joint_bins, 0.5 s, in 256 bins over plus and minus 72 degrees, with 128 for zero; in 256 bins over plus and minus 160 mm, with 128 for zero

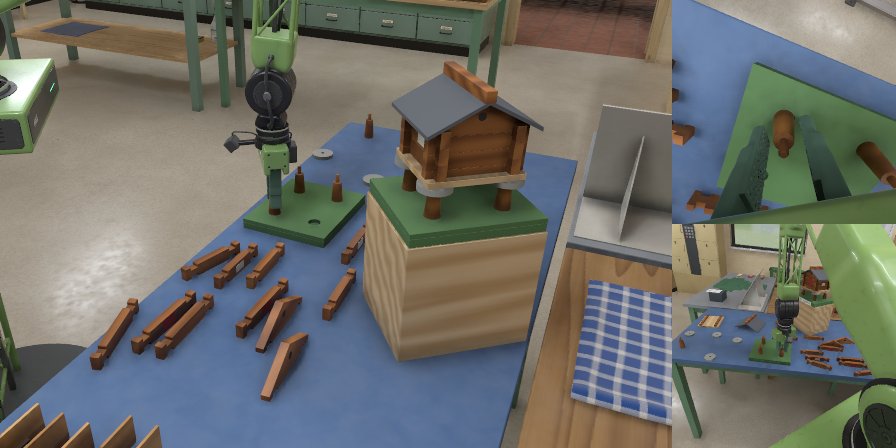R joints 14 52 133 1 -5 -15, 619 -142 44, 0 0 -100, 0 100 0, 33. Torso joints 782. Base. Camera 475 -1345 676, 19 85 -49, 98 -21 2

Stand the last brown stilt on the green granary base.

118 119 126 127 139 138 80 128 128 128 128
